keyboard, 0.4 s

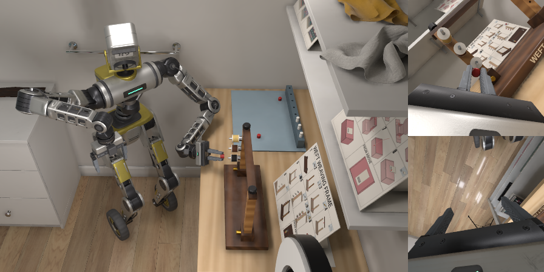R -365 1165 1098, 0 100 0, 79 0 61, 110. L 74 1326 1287, 84 -27 -46, 0 86 -50, 19. Base. Camera 1437, 0 68 73, 100 0 0

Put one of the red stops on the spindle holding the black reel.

L> d1 r6 s9 x19
